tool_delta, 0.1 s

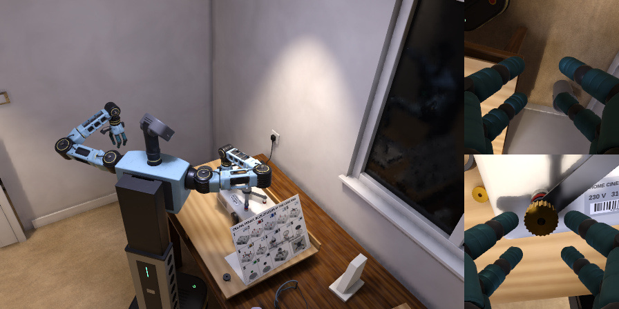R 0 1373 1560, 0 100 0, 37 0 -93, 37, tips 18 -27 131, 19 27 131, -19 26 131, -19 -26 131. L -616 1207 1691, 0 100 0, -70 0 71, 28, tips 19 22 131, 19 -22 131, -19 -21 131, -19 21 131. Base. Camera 1607, 2 60 80, 100 -3 0

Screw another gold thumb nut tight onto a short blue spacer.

R500501500500500495499t500500500i500500500m500500500r500500500 L500500500500500500501t500500500i500499500m500500500r500500500 B500500500
